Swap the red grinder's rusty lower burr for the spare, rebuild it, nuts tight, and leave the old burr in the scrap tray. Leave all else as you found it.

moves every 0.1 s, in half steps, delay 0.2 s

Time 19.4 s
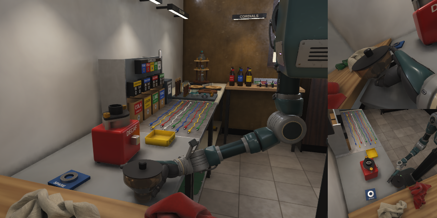C514 R484602407454532417411478541092t517507627i527643597m504584627r488578623l461624585e602563435

Rt497488497m500510500r500509500
R501500498t494493498m499509499r499509500
Rt496494499m500507499r499509499
Rt499494499m500506498r499509499
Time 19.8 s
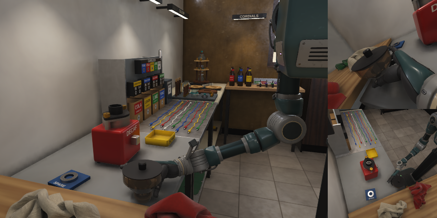C514 R484602407454532417411478541096t517499626i527643597m505594628r489587623l461624585e602563435

Rm500505499r500509499
Rt501494499r500508499
Rr500506499
hold
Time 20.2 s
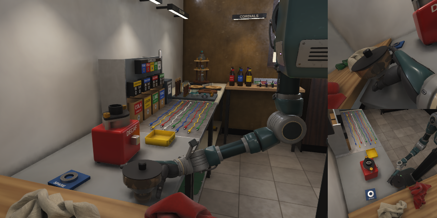C514 R484602407454532417411478541096t515493625i527643597m504602626r488599622l461624585e602563435

Rm500500499
hold
hold
R500500500
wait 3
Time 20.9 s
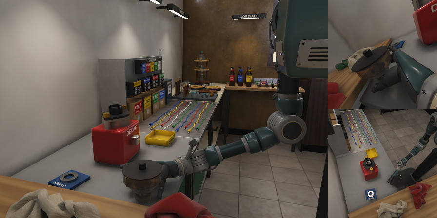C514 R484602407454532417411478541096t515491624i527643597m504602625r488603621l461624585e602563435

R511498516
R522496535
R530496550
R531492553
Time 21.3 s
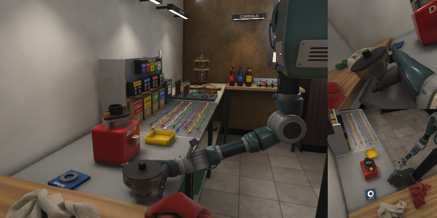C514 R486602411454532417411478541096t515491624i527643597m504602625r488603621l461624585e604563437

R532482555
R531468553e536492548
R524444542e541486567
R518420529e538480574
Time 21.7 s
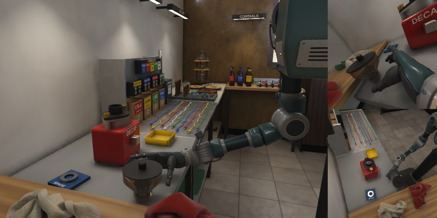C514 R492599421454532417411478541096t515491624i527643597m504602625r488603621l461624585e609562442

R512412521e534478575
R511416516e524476572
R509432511e517478561
R506450506e510482546
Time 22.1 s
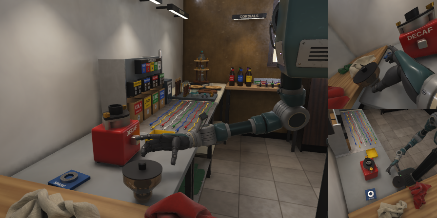C514 R495581428454532417411478541096t515491624i527643597m504602625r488603621l461624585e618557461

R502472501e503490522
R501490498499500502500e501498504
R501498498
hold
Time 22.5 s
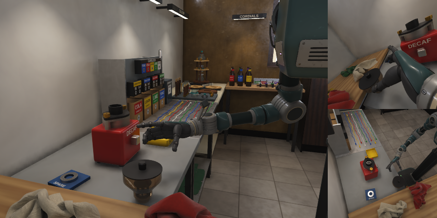C514 R496574429454532417411478540096t515491624i527643597m504602625r488603621l461624585e619555467

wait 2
Ri499498502m500499500
Rt500499500i496491510m500484499r500492501l501498502
Rt500498500i492477520m500456484r500464495l503482514
Rt500498499i491473520m501449464r501444473l512439515
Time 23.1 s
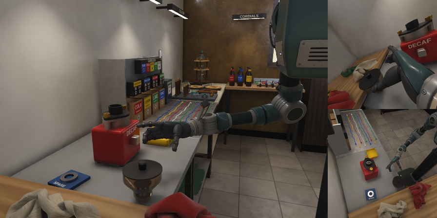C514 R496574430454531417411478541096t515491624i526642598m504601625r488603621l461623585e620555467

Ri493472517m502461454r502449449l516421485
Rt500499500m502484466r501474455l512440461
Rr501494473l505476461
Rl501496485
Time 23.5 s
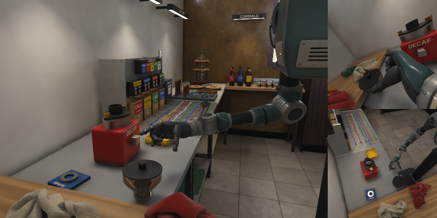C514 R496574430454531417411478541075t515489623i516611621m506545584r489541584l476549589e620555467

Rr500500496l501500495
Rm500500499
Rr500500498
Rl500500499
hold
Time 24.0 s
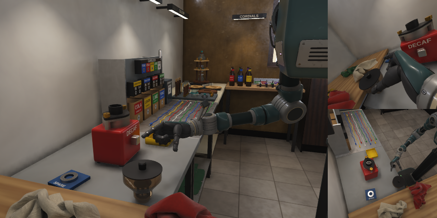C514 R496574430454531417411478541072t515488623i516606624m506544574r490540567l479540561e620555467

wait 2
R498490499503492499500t500504501i500491502
R495480503506482496500t500509501i500485502
R489468509511474493500t500511501i500484501
R483462518516472489500t499513500i499488500
R475454530522474486500t499512500i499489500
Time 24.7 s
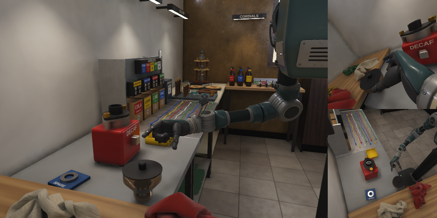C514 R496572430462534414408479532060t515494624i516594626m506544574r490540566l478539560e614551478

R471448543527478484500t500512500i500489500
R462446555529486482500t500512500i500495500
R457446566531494483500t500504500i500496500
R455448571533502484500t500503500
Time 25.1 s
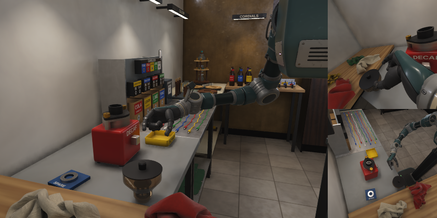C514 R491563438482551416402485513037t515509624i515580625m506544574r490540566l478539560e600536499

R454452573533508484500t500498500i500499500
R454456573532512486500t501507499i501492499m500500499r500500499l501500499
R452460573532514486500t500501500i500500499m499500500r501500500
R452464573532516487500t500505500i500496500m500499500
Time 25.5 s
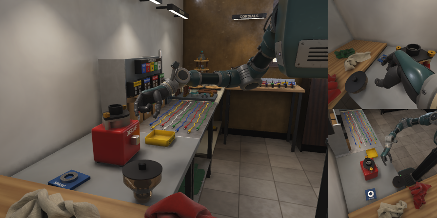C514 R483555452487569429401494512033t515513624i515578626m506544574r490540566l478539560e592528506

R455466569532518487500t500499500i500504500m500500501r500500501
R459470564530520487500
R461474561527522488500t500499500i500503500
R462480555527524488500
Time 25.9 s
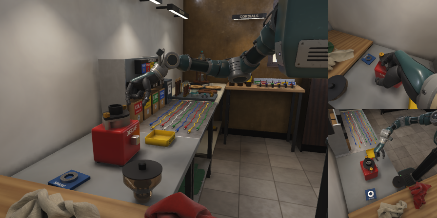C514 R471548471488586450403500524028t515517624i515576625m506543574r490540566l479539559e579519509

R466484552525526487500
R468488546523526489500
R472494539521528488500
R476500534521530488500
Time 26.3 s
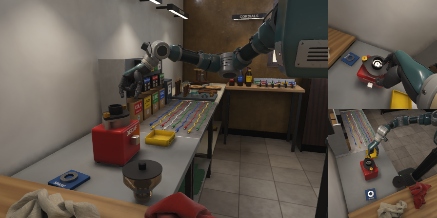C514 R463544484489594469409503541030t515516624i515578625m506544575r490540566l479539559e569516508

R480504529518530489500
R483508524516530489500
R485510518516532491500
R489514513514532490500
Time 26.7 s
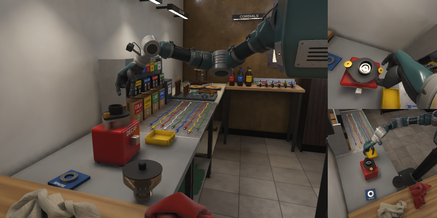C514 R458545493492598484420504560030t515516624i515578625m506544575r490540566l479539559e560514504

R493518508511532491500
R494518504511532493500
R496516501511528493500
R498514499508522494500
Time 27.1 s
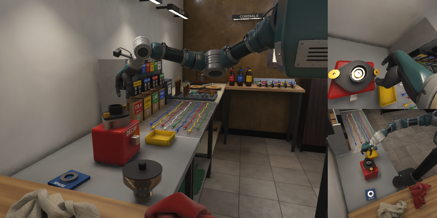C514 R456548496497600494436502577030t515516624i515578625m506544575r490540566l479539559e552514499

R501510498505514497500
R503504499503508499500
hold
R501498496500500500500
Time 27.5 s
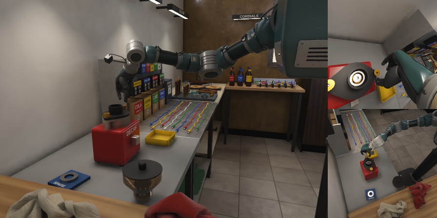C514 R456551497499600499448500585030t515516624i515578625m506544575r490540566l479539559e549515496

hold
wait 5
R503520499t500505500i500495500
R503538499
R503542497t500505500
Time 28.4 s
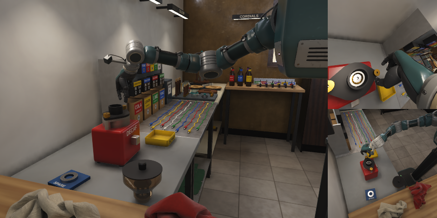C514 R456551497500600500449500586030t515516624i515578625m506544575r490540566l479539559e549516496

R501532496t500504500i500496500
R501518498t500504500i500496500
Rt500504500
Rt500504500i500496500
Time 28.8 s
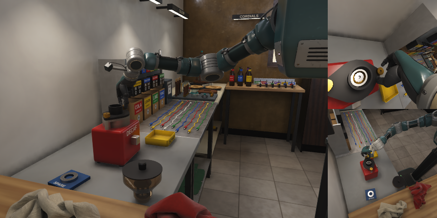C514 R456559497500600500449500586021t515522624i515572625m506544575r490540566l479539559e550519495

Rt500504500
Rt500504500i500496500
Rt500504500i500496500
Rt500499500i500496500
Ri500496500
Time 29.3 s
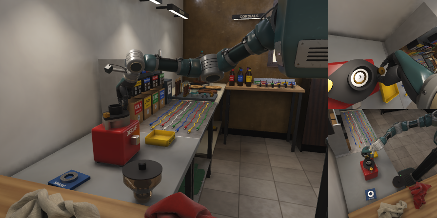C514 R456560497500600500449500586013t515527624i516567625m506544575r490540566l479539559e550518495

Rt500505499i500497499m500500499r500500499
Rt501511498i501492498m500500497r500500497l500500498
Rt500509498i500494498
Rt500509498i500493498m500500497r500500497l500500497
Ri501493498m500500497r500500497
Ri501492498m500500497r500500497l501501498
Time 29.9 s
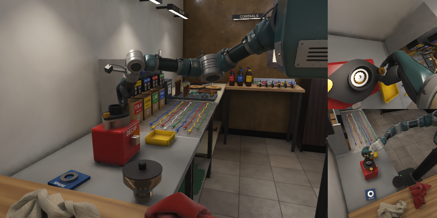C514 R456560497500600500448500586011t515528624i515564625m506544571r490540563l479540557e550518495

Rt501509498m500500497r500500497l501501498
Rm500500497r500500497l500501498
Rt501510498m500500497l500500498
Ri501491498m500500497r500501498l500500498
R503498497m500500497r500501498l500501498
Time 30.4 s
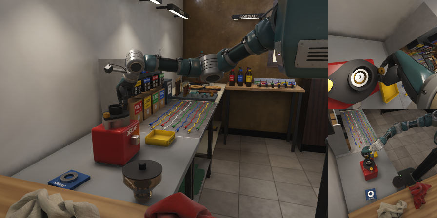C514 R456560497500600500448500586011t515528624i515564625m506544567r490540559l479541554e550518495

Rt501510497i501490497m500500497
R503498499t501510497m500501498r500501499l500501499
Rt501511497i502489497
Rr499501499l500500499
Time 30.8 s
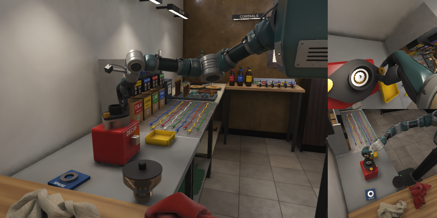C514 R456560497500600500448500586010t515529624i515564625m507544564r490541557l478541552e550519495

Rr499501499
Rt500512497i501489497r499501499
Rr500502499
hold
Rt501514496i502487496
Rt501516495i502485495
Rt501517495i502484495
hold
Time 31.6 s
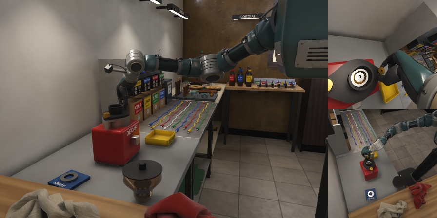C514 R456560497500600500448500586011t515529624i515564625m507545563r490543556l478542551e550519495

R503496499501478498500i503484495e512490515
R503496499503442499500
R503496499502414501500
R503496497499404502500
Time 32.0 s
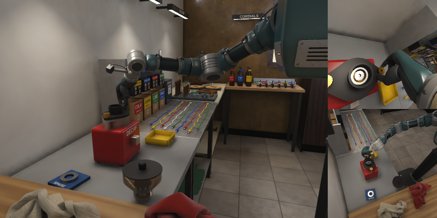C514 R456560497501600500434500575010t516529624i516564625m507545563r490543556l478542551e553517498

R503496499499424502500
R503496499499462502500
R503496499499488502500
hold
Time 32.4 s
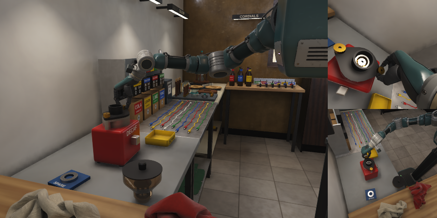C514 R456560497501600500406500533010t517530624i516564625m507545563r490543556l478542551e561515504

Rt498515495
R501496496t499508498i501492498
Rt501500500i500499500
Rt500499500i500501500
Rt500498500i500501500
Ri500501500
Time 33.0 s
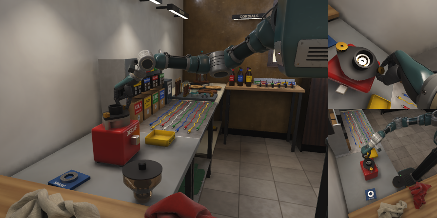C514 R456560497500600500405500532011t518529624i516565626m507545563r490543556l478542551e561515504

Rt500499500
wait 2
R501498498
hold
R503496505t499499500m500499502r500499501l500499501
R509496518r500499502e507490511
R514496522m500499504r500499503l500500502
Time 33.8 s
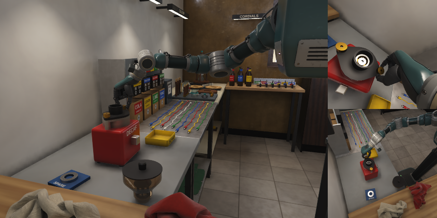C514 R456559497500600500405500532014t518527624i516567626m507545563r490543556l478542551e561515504

R518496508t499499500i500501500m500500506r500499504l501499503
R511498480t499499500m500500503r500499502
R495498454m500500502r500499506l501499505
R479498451t499500500m500500502r500499505
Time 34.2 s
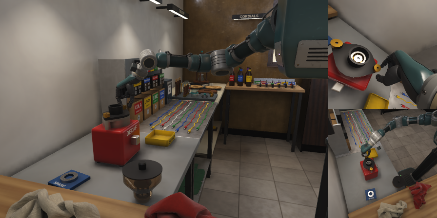C514 R459559500500600500405500532015t517526624i516568626m507544568r490542559l478540554e564514506

R467500472i500496499l500499504
R477498511i500496499m500500502r500500502l500500502
R500498544i500499500m500500502
R524498546m500500502r500500501
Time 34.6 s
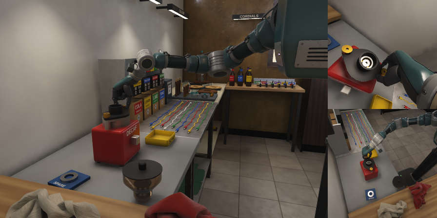C514 R454559494500600500405500532015t516526624i515568626m507544571r490540565l478539558e558514503

R538500525t495503499m500500502
R526500486t496504499m500500502
R502498450t499501500
R479498449
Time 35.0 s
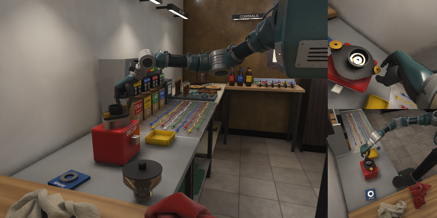C514 R458559501500600500405500532016t516525624i515568626m507543572r490540566l478539559e563514506

R466500469
R475498511i500496499
R500496544e503486510
R524498546
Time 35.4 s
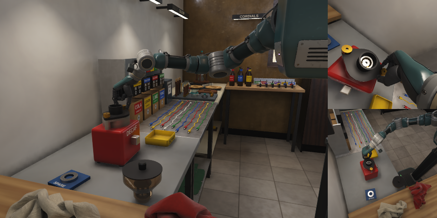C514 R454559494500600500405500532015t515526624i515568626m507543574r490540566l478539559e558515503

R537498527i500501500
R526500486t496505499
R503498448t499501500
R480498447
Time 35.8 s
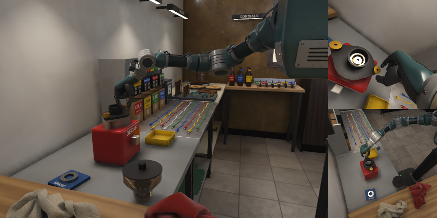C514 R458559501500600499405500532015t515525625i515568625m507543574r490540566l478539559e564514506

R467500472t501500500i501496500
R477498513t501500500
R499498546
R524498546
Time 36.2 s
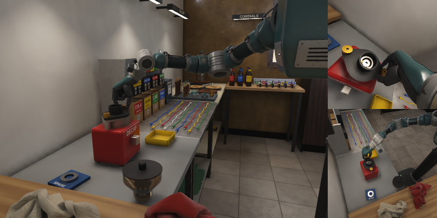C514 R454559494500600500405500532015t515526625i515568626m507543574r490540566l478539559e558515503

R538498525t495504499
R526500486t496505499
R502500450t499501500
R480498447
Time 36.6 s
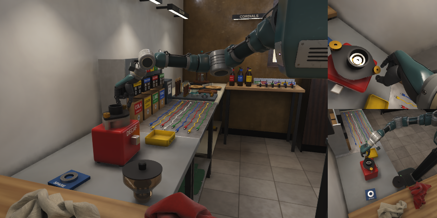C514 R458559501500600499405500532016t516525625i515567626m507543574r490540566l478539559e563514506

R468498470
R477498511i500497499e479490493
R499498546e503484510
R524498546
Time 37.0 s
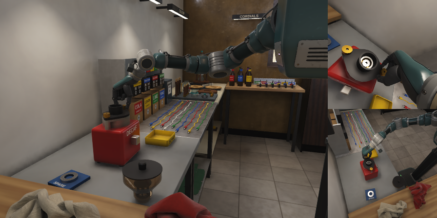C514 R454559494500600500405500532015t515526625i515568626m507543574r490540566l478539559e558515503

R538500525
R526500486t497505499
R502498450t499501499
R479498449
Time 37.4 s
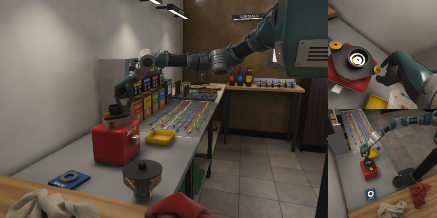C514 R459559501500600499405500532015t515525625i515567625m507543574r490540566l478539559e564514506

R466500469t501500500
R477498511
R500496544
R524498546
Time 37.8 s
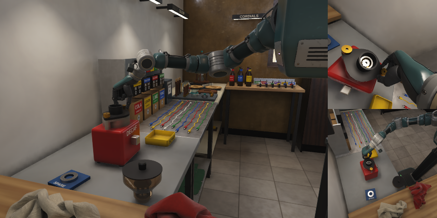C514 R454559494500600500405500532015t515526624i515568625m507543574r490540566l478539559e558514503

R538500525t494503499
R526500486t495505499
R502498450t499501500
R479498449
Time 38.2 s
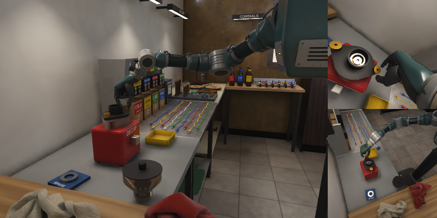C514 R458559501500600500405500532016t516525624i515568625m507543574r490540566l478539559e563514506

R468500470
R477498511i501496500
R499496546i500499500
R523498546
